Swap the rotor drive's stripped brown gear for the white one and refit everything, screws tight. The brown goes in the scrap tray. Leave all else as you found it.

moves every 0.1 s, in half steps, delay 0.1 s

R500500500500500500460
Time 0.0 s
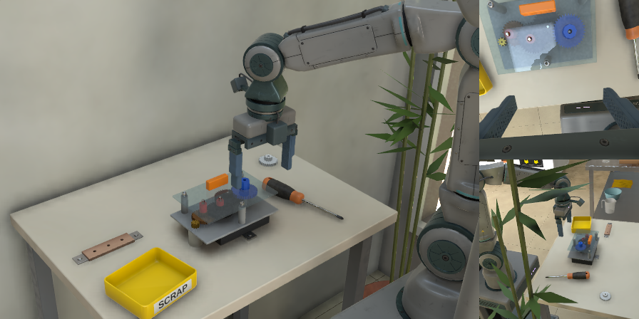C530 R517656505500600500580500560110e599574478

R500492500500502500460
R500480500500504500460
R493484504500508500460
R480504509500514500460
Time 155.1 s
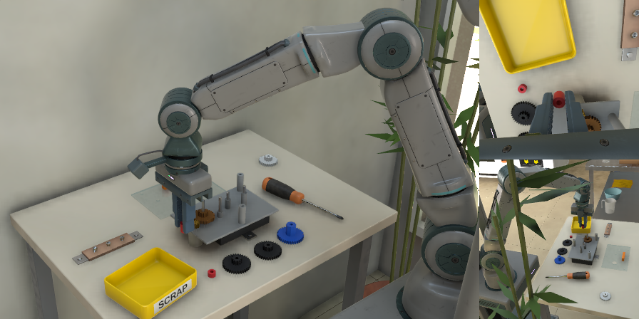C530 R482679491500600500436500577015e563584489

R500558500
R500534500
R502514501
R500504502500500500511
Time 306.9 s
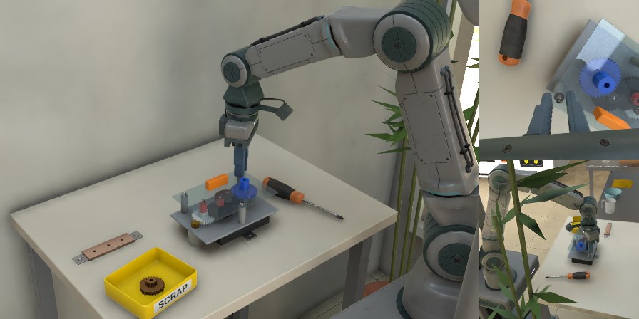C530 R508674539500600500484500401015e573580489

R500502500500386502500
R498502500500386500500
R498502500500386500500
R498500499500386502500
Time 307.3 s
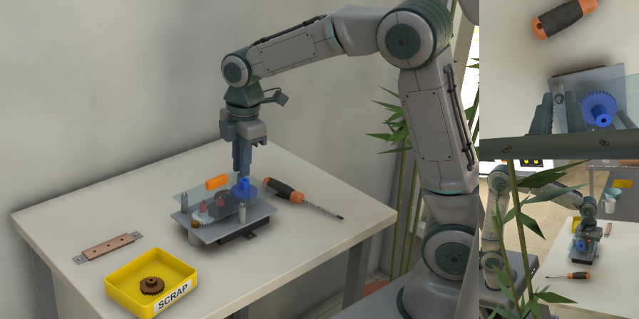C530 R509674539501600500561500421015e575580491

R498500499499388502500
R500500500500388500500
R500500502500386500500
R500500500500386500500
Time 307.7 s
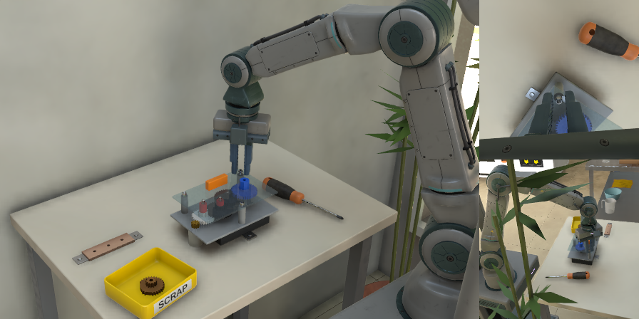C530 R508674539500600500600500493015e576580493

R500500500500388500500
R500500500500388500500
R500500500498388500500
R500500500498386500500
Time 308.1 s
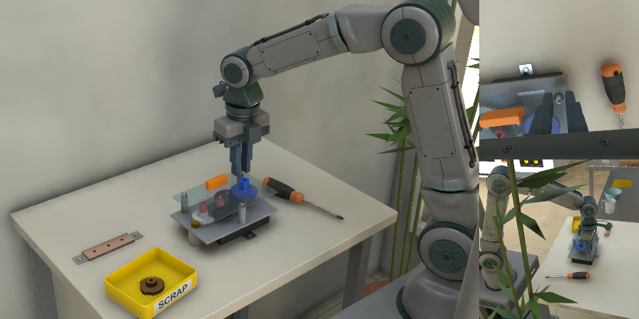C530 R508674539500600500573500569015e577580495

R500500500500386500500
R500500500500388500500
R500500500500388500500
R500500500500388502500
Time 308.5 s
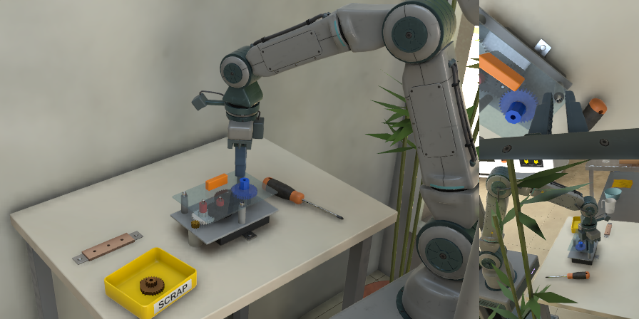C530 R508674539501600500498500600015e578580497

R502500500500388502500
R502500500500386500500
R500500500500386500500
R498498500500388500500
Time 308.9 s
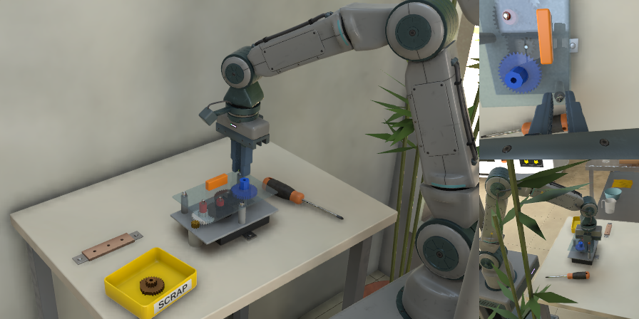C530 R508674539500600500424500565015e579580499

R500498500500388500500
R500500500500388500500
R500502500498386500500
R500500500498386500500
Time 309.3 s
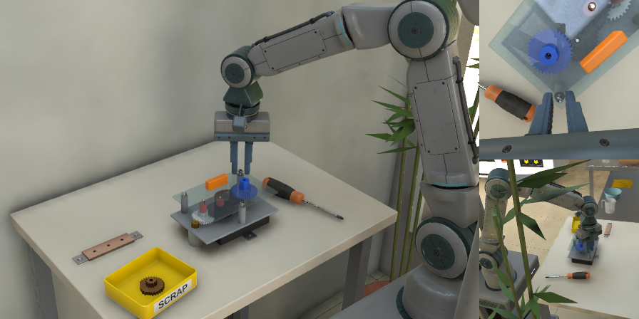C530 R508674539500600500401500489015e581580501

R500500500500396500500
R500500500500434500500
R500500500500474500500
hold
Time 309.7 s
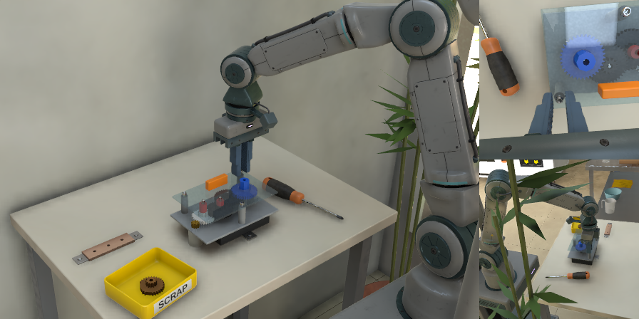C530 R508674539500600500425500434015e582580503

hold
R500500500500548500485
R500500500500594500500
R500500500500612500500
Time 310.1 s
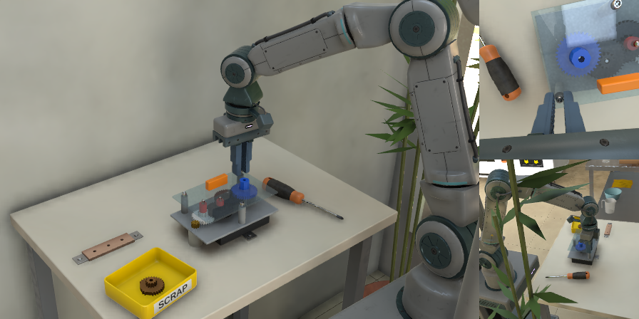C530 R508674539500600500412500452008e581580503

R502500500500612500500
R502500500502612500500
R502498500501614498500
R502498500500614498500
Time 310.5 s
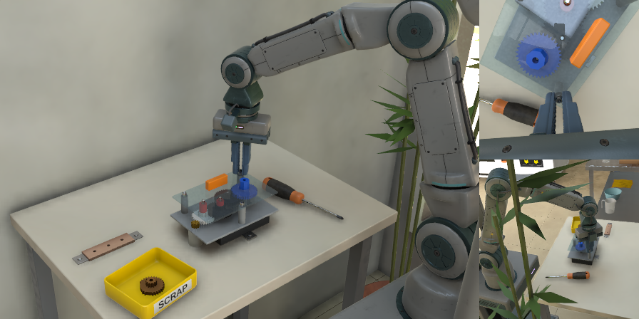C530 R508674539500600500405500532008e580580500

R500498500500612500500
R500498500500612500500
R500498500500614500500
R500498500500614500500
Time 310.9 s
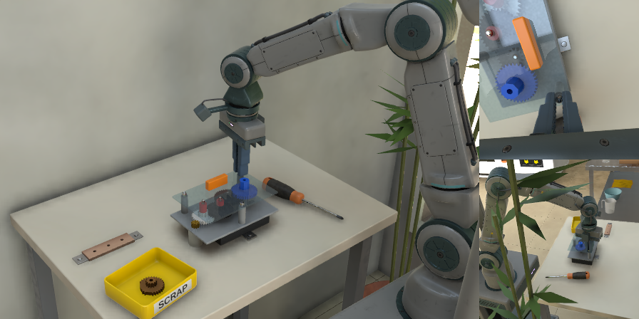C530 R508674539500600500460500592008e579580498

R500498500500612500500
R500498500500612500500
R500498500500612500500
R500498500500612500500
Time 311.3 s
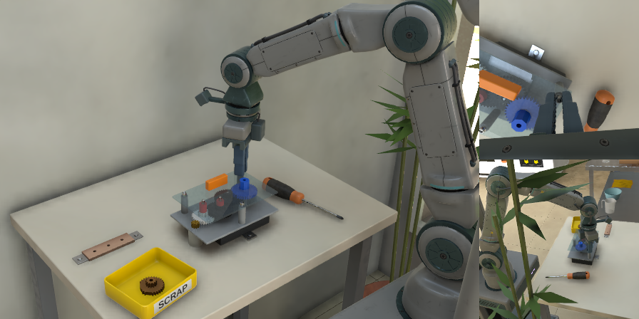C530 R508674539500600500541500591008e578580497

R500498500500612500500
R500498500500614498500e490500486
R500498500500614498500
R500498500500612500500
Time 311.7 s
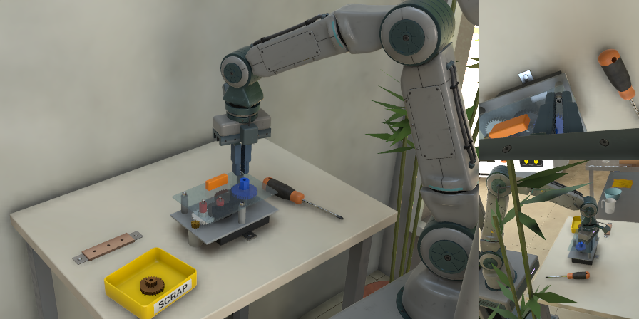C530 R508674539500600500595500531008e577580494

R500498500500612500500
R500498500500612500500
R500498500500614500500
R500498500500614500500
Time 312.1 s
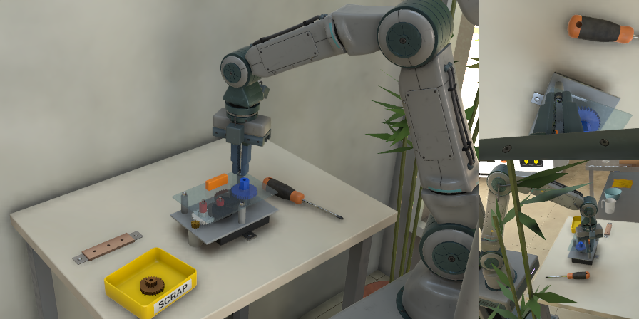C530 R508674539500600500587500451008e575580492

R500498500500612498500
R502500500500612498500
R502500500500614500500
R502500500500614500500
